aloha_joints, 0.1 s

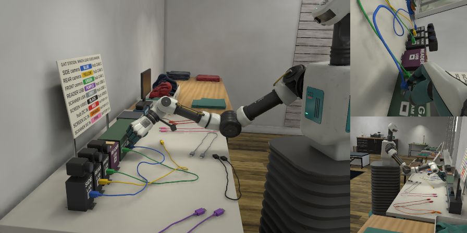R joints 44 25 71 54 -65 -86, 687 -365 854, 60 -18 -78, 42 90 11, 0, tips 19 36 124, 17 56 126, 6 45 62, -10 43 55, -22 42 51. Torso joints 283. Base. Camera 675 781 1325, -15 -95 -28, -99 15 2
[0.762, 0.438, 1.237, 0.950, -1.142, -1.502, 0.00, 0.019, 0.036, 0.124, 0.017, 0.056, 0.126, 0.006, 0.045, 0.062, -0.010, 0.043, 0.055, -0.022, 0.042, 0.051, 0.283, 0.000, 0.000, 0.000]

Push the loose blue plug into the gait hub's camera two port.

[0.765, 0.438, 1.229, 0.951, -1.139, -1.508, 0.00, 0.018, 0.059, 0.114, 0.020, 0.033, 0.115, 0.006, 0.045, 0.063, -0.010, 0.043, 0.055, -0.021, 0.041, 0.051, 0.283, 0.000, 0.000, 0.000]
